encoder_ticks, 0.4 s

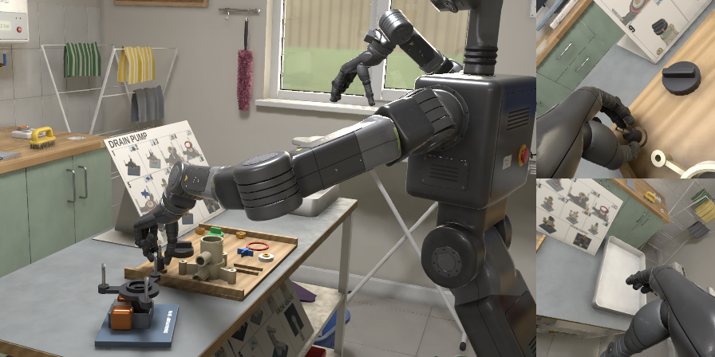R joints 96 51 -59 125 -102 105 -113, 393 -190 369, 0 0 -100, 100 0 0, 96, tips 15 -12 123, 21 106 124, 4 106 125, -13 107 122, -28 104 102. L joints 50 66 -63 92 54 -47 33, 514 397 45, 0 0 -100, -100 0 0, 24, tips 15 -27 124, 24 -66 125, 7 -66 125, -10 -40 66, -21 -39 59. Torso joints 369. Base. Camera -451 1282 539, 59 -77 -23, -79 -61 4
3143,2630,1377,3469,884,3248,761,96,15,-12,123,21,106,124,4,106,125,-13,107,122,-28,104,102,2611,2798,1330,3100,2665,1512,2428,24,15,-27,124,24,-66,125,7,-66,125,-10,-40,66,-21,-39,59,369,0,0,2048

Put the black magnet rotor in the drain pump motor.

3143,2630,1377,3469,884,3248,761,96,15,-12,123,21,106,124,4,106,125,-13,107,122,-28,104,102,2611,2798,1330,3100,2665,1512,2428,11,15,-33,124,24,-58,125,7,-57,125,-10,-41,66,-21,-39,59,369,0,0,2048
